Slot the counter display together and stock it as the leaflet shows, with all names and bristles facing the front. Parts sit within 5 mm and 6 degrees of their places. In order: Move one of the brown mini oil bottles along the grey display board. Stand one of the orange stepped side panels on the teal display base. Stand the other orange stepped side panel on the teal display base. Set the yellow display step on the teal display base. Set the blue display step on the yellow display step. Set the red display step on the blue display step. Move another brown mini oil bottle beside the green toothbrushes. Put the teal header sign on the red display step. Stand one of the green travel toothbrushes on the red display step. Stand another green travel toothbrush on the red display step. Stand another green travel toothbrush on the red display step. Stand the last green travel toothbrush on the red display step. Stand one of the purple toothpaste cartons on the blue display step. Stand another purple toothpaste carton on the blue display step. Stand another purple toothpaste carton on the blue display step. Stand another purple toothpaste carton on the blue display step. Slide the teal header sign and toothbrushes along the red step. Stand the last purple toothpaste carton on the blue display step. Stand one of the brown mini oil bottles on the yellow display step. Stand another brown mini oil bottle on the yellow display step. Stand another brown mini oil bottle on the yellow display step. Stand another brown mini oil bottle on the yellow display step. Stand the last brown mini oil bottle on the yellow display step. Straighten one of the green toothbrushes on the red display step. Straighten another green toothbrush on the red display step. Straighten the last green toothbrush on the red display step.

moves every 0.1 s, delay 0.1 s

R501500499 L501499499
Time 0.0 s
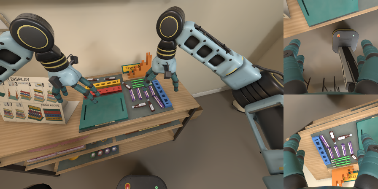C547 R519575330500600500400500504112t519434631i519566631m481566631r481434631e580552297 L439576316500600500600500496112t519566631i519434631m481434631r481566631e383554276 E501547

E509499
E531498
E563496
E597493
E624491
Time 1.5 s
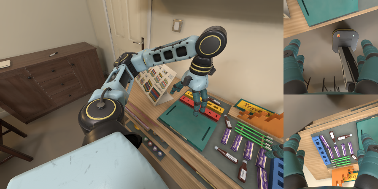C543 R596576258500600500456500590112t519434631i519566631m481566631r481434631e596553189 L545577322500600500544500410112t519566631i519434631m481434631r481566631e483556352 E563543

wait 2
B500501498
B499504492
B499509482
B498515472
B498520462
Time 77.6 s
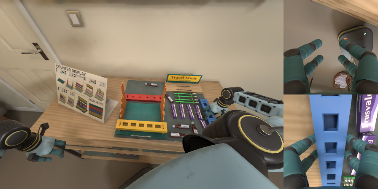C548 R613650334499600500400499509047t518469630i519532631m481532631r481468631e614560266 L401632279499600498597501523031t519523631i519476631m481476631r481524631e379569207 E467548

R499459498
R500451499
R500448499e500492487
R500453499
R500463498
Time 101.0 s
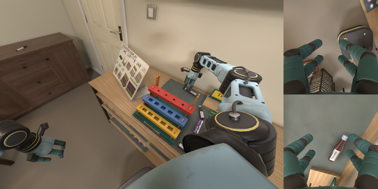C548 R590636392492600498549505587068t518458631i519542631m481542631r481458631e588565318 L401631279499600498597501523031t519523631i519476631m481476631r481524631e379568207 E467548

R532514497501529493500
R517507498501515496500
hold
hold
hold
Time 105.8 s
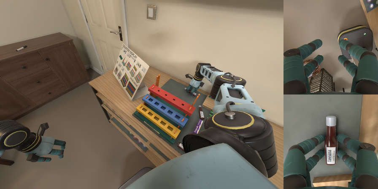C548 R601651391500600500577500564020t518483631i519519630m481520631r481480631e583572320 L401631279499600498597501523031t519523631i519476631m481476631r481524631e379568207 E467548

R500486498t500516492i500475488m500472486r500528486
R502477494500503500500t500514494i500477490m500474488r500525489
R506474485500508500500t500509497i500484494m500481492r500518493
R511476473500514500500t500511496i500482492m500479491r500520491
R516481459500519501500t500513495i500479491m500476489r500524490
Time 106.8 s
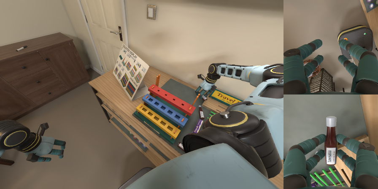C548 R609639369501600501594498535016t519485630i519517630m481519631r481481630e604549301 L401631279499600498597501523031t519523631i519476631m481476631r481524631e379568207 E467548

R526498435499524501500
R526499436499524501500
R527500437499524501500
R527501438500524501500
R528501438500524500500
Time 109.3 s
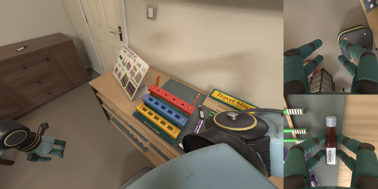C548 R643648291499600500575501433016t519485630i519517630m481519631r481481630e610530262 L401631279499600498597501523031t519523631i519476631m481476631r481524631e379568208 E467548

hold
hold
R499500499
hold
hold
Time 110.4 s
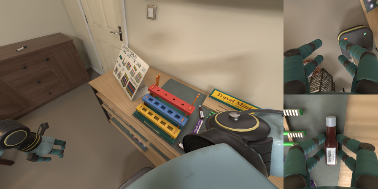C548 R643651292499600501575501434018t519483630i519518630m481520631r481480630e611533263 L401631279499600498597501523031t519523631i519476631m481476631r481524631e379568208 E467548

Rm500503500
Ri500501500
hold
R500499499
R500489499m500502500
R500475500t500499500m500501500
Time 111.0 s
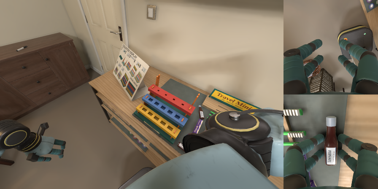C548 R643651291499600501575501434025t519480630i519521630m481523630r481477630e611533263 L401631279499600498597501523031t519523631i519476631m481476631r481524631e379568208 E467548

R499463509t500497500i500501500
R498457521500499500500t500497501i500502501r500499501
R494459536500498500500t500497501m500500501
R490464549500497500500i500502501
R485470556500496500500
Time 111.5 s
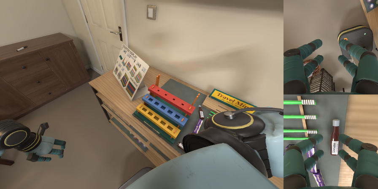C548 R643635300500600501576501435030t519477631i519523631m481524631r481477631e606523264 L401631279499600498597501523031t519523631i519476631m481476631r481524631e379568208 E467548

R481473559500495501500t500499500i500501500
R477475559500494501500
R474476558501492500500
R474477557501489500500
R475477556501485500500
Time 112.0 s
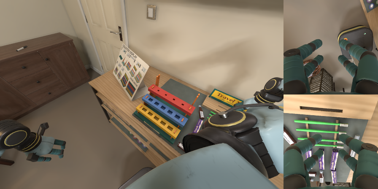C548 R635625323500600500580500440032t519476631i519524631m481524631r481476631e605520273 L401631279499600498597501523031t519523631i519476631m481476631r481524631e379568207 E467548

R482480549501481500500
R491483540501478500500
R502488529501477500500
R510491521501477500500
R517495514501477500500
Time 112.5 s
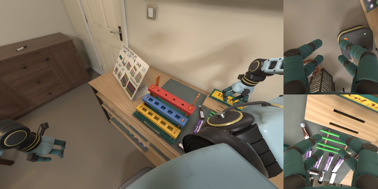C548 R629617343500600501594500465032t519476631i519524631m481524631r481476631e605523281 L401631279499600498597501523031t519523631i519476631m481476631r481524631e379568207 E467548

R521497510500477500500
R524498507500476500500
R525500506500476499500
R526501504501476499500
R525501504501477499500
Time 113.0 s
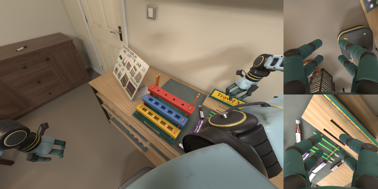C548 R638616348499600500600501500032t519476631i519524631m481524631r481476631e607531285 L401631279499600498597501523031t519523631i519476631m481476631r481524631e379568207 E467548

R525501503501477499500
R524502503500477499500
R522503503500477499500
R519503503500476499500
R517503503501476499500
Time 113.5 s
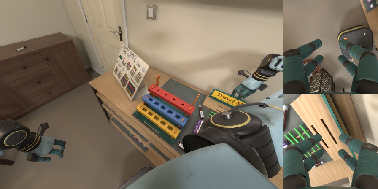C548 R650617350499600500593500538032t519476631i519524631m481524631r481476631e608541291 L401631279499600498597501523031t519523631i519476631m481476631r481524631e379568207 E467548

R514503503501476499500
R511503503500478499500
R508503503500479499500
R506503503500482499500
R504502502500486500500
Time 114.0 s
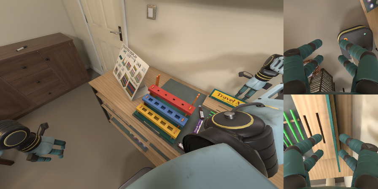C548 R655619352500600501576500564032t519476631i519524631m481524631r481476631e607546295 L401631279499600498597501523031t519523631i519476631m481476631r481524631e378568207 E467548

R502501501500491500500
hold
hold
hold
R500509499t500503500i500497500m500496500r500504500
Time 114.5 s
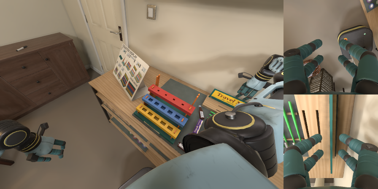C548 R656620353500600501567500574032t519476631i519524631m481524631r481476631e606548297 L401631279499600498597501523031t519523631i519476631m481476631r481524631e379568207 E467548

R500518500t500503499i500494498m500493498r500506498
R499523500t500512497i500482494m500481494r500519494
R499522500t500503500i500495499m500494499r500506499
R500519499t500510497i500486495m500485495r500515495
R500515498t500496502i500507503m500508503r500492503
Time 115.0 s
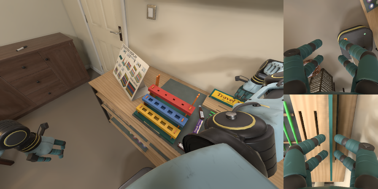C548 R656627353499600501567500574013t519484629i519513628m481512628r481488628e605552299 L401631279499600498597501523031t519523631i519476631m481476631r481524631e378568207 E467548

R500509498
Ri500510504m500512503r500488503
Rm500506502r500494502
Rm500502500r500498500
Ri500501500
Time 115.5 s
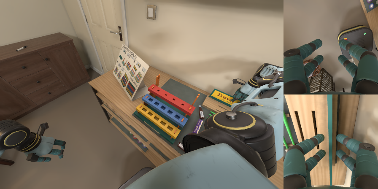C548 R656631353500600501567500574023t519480631i519519631m481520631r481480631e604554301 L401631279499600498597501523031t519523631i519476631m481476631r481524631e378568207 E467548

hold
Rt500505500i500494500m500495500r500505500
Ri500495500
Rt500505500i500495500
Rt500505500i500495500m500495500r500505500
Rt500505500i500495500m500495500r500505500
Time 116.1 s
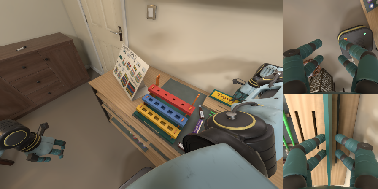C548 R656631353500600501567500574015t519485631i519516631m481516631r481484631e604554301 L401631279499600498597501523031t519523631i519476631m481476631r481524631e379568207 E467548

Rt500505500i500495500m500495500r500505500
Rt500505500i500495500m500495500r500505500
Rt500505500i500495500m500495500r500505500
Rt500501500i500499500m500495500r500505500
Rt500502499i500497499m500498499r500501499
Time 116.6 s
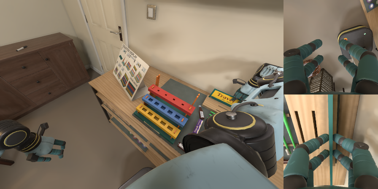C548 R656631353500600501567500574003t519491632i519510632m481510632r481491631e604554301 L401631279499600498597501523031t519523631i519476631m481476631r481524631e379568207 E467548

Rt500511494i500483491m500484492r500515492
Rt500521489i500470482m500471482r500528483
R500498499t500526484i500463473m500464474r500535474
R499489499i500464474r500534475
R496479498t500524485
R485471497r500533476
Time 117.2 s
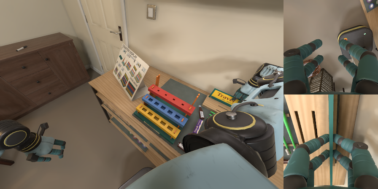C548 R656630353500600501567500574000t519493630i519508631m481508631r481493630e604554301 L401631279499600498597501523031t519523631i519476631m481476631r481524631e378568207 E467548

R470467497
R455466498
R444467498
R438469498
R436472498
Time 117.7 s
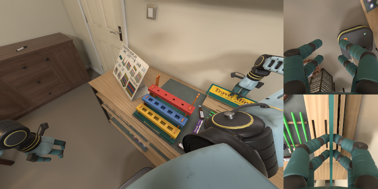C548 R643618353501600501567499574000t519493630i519508631m481508631r481493630e608539288 L401631279499600498597501523031t519523631i519476631m481476631r481524631e378568207 E467548

R436473498
R436474498500500501500
R436474499e494479491
R437474499
R436473500
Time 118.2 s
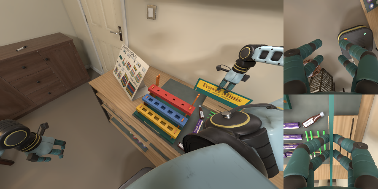C548 R613605354502600501567498574000t519493630i519508631m481508631r481493630e606526280 L401631279499600498597501523031t519523631i519476631m481476631r481524631e379568207 E467548

R437473502
R437472503
R438472504500501501500
R439471505
R441470506500500501500
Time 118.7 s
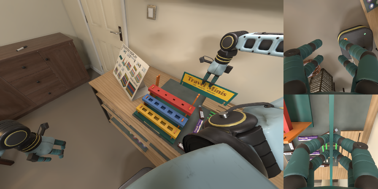C548 R586593356502600501567498574000t519493630i519508631m481508631r481493630e604523283 L401631279499600498597501523031t519523631i519476631m481476631r481524631e379568207 E467548

R445469508
R450468508
R455466508500500501500e490502525
R460465505
R463472497
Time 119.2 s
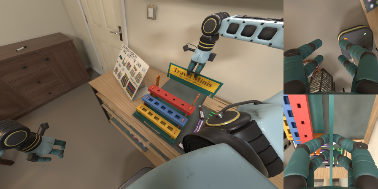C548 R566581360502600501567498574000t519493630i519508631m481508631r481493630e602524291 L401631279499600498597501523031t519523631i519476631m481476631r481524631e379568207 E467548

R466481489
R470492487
R477498490
R485500494
R493500497t500523486m500465474
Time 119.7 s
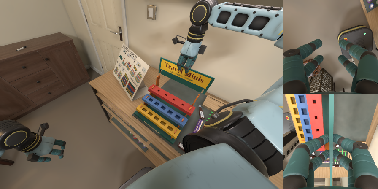C548 R552574358502600501567498574000t519493630i519508631m481508631r481493630e598522296 L402631279499600498597501523031t519523631i519476631m481476631r481524631e379568207 E467548

hold
hold
hold
R501501497501500500500
R501503497
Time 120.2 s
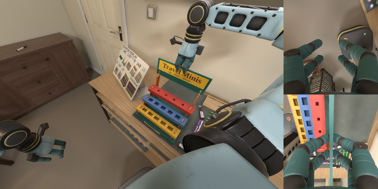C548 R550574357501600501567498574000t519493630i519508631m481508631r481493630e598522297 L401631279499600498597501523031t519523631i519476631m481476631r481524631e379568207 E467548

R501505496
R500505497
R500506497
R500507498
R500508498500499501500
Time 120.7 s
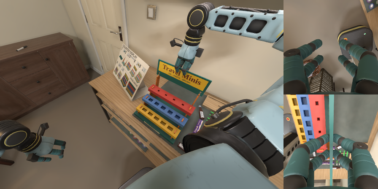C548 R550576356501600502567498574000t519493630i519508631m481508631r481493630e599523296 L401631279499600498597501523031t519523631i519476631m481476631r481524631e379568207 E467548

R500509499
R500511498
R500513498
R500514498
R501514499
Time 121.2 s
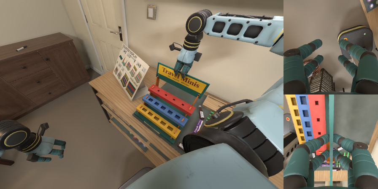C548 R550581356500600502566499575000t519493630i519508631m481508631r481493630e599525297 L401631279499600498597501523031t519523631i519476631m481476631r481524631e379568207 E467548

R501513498
R500514498
R500514498
R500513499
R500509499
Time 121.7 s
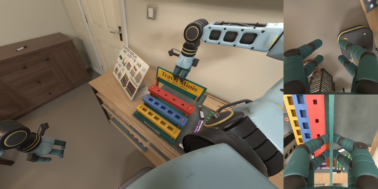C548 R550588356500600502566498575000t519493630i519508631m481508631r481493630e600527297 L401631279499600498597501523031t519523631i519476631m481476631r481524631e379568207 E467548

hold
hold
hold
hold
Rt500512494i500480489m500480489r500519490 L500488499t500496500i500505500m500504500r500494499
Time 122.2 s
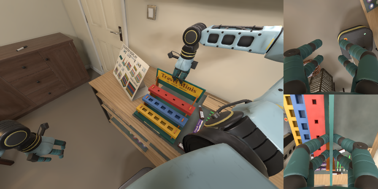C548 R550590356500600502566498575000t519493630i519508631m481508631r481493630e600527298 L401631279499600498597501523031t519523631i519476631m481476631r481524631e379568207 E467548

R501499498t500500501i500501500m500501500r500501500 L500478499
R501488498t500498500i500502500m500502500r500498500 L500472499t500496500i500505500m500504500r500494500
R502475499t500496500i500504500m500504500r500496500 L501474499t500496500i500505500m500504500r500496500
R508466504t500489499i500509499m500509499r500489499e497491496 L501482499i500505499m500505499r500496499
R517466509t500488500i500510500m500511500r500488500 L500491499t500490497i500517494m500517494r500484494
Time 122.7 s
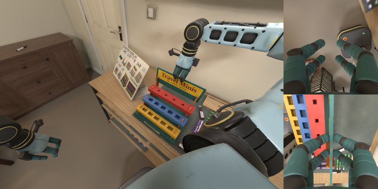C548 R550585356500600502566498575006t519490631i519512631m481512631r481490631e600526297 L401622279499600498597501523020t519518631i519482631m481481631r481518631e378565206 E467548

R530479518t500492500i500507500m500507500r500491500 Lt500497499i500506498m500505498r500494498
R539492524r500496500 Lt500491497i500514495m500514495r500485495
R538501524r500499500 Lt500504502i500492503m500493503r500508503
R531502519
R519501510
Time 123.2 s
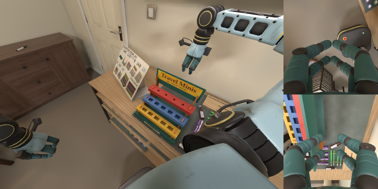C548 R565579366499600501566499575024t519480631i519520631m481520631r481480631e600526296 L401621279499600498597501523009t519514630i519489630m481488629r481512629e378565207 E467548

hold
hold
hold
hold
hold
hold
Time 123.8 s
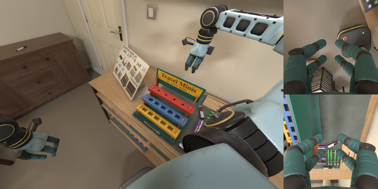C548 R567579367500600502566499575024t519480631i519520631m481520631r481480631e600526296 L401621279499600498597501523016t519516631i519484631m481484631r481517631e378565207 E467548

hold
L499500498
hold
hold
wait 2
B497500494
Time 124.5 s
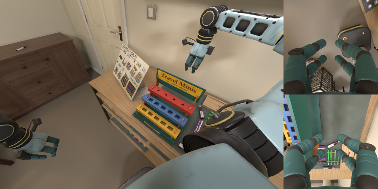C548 R567579367500600502566498575024t519480631i519520631m481520631r481480631e600526296 L401621279499600498597501523016t519516631i519484631m481484631r481517631e378565207 E467548

B493500484
B488500473
B483499463
B477499452
B473500443
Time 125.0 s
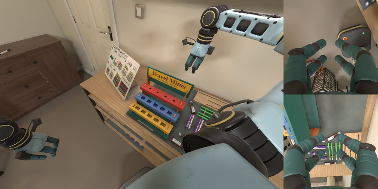C548 R567579366500600502566498575024t519480631i519520631m481520631r481480631e599526298 L402621278499600498597501523016t519516631i519484631m481484631r481517631e378565205 E467548

B470500435
B468500429
B465500425
B464501421
B463501419
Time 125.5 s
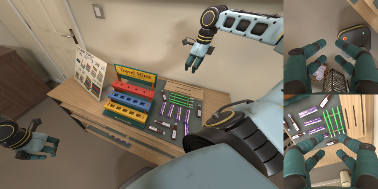C548 R567579367500600502566499575024t519480631i519520631m481520631r481480631e597526300 L401621278499600498597501523016t519516631i519484631m481484631r481517631e378565204 E467548

B463500419
B464500422
B465500425
B468500430
B471500436
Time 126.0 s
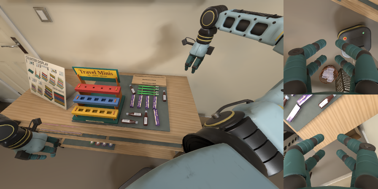C548 R567579367500600502566499575024t519480631i519520631m481520631r481480631e600526297 L401621279499600498597501523016t519516631i519484631m481484631r481517631e378565207 E467548

R499499499 B474500444
B478500454
B483500464
B488500474
B494500485
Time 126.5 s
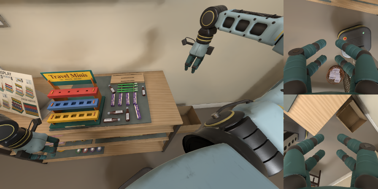C548 R567579367500600502566499575024t519480631i519520631m481520631r481480631e598526299 L401621279499600498597501523016t519516631i519484631m481484631r481517631e377565207 E467548

B499499493
B502496491
B505492481
B507487469
B509483458
